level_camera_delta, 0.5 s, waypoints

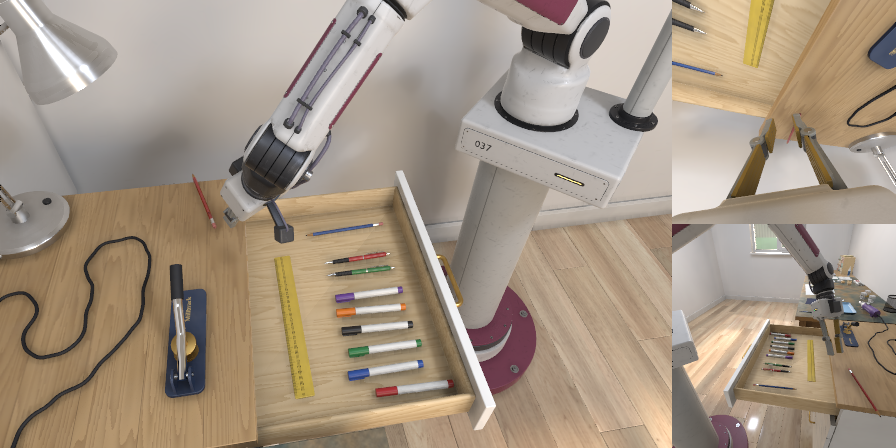R -169 640 632, -35 83 43, -72 6 -69, 30. Camera 804, 1 73 69, 100 -1 0

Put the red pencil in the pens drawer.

R405509598489536500504
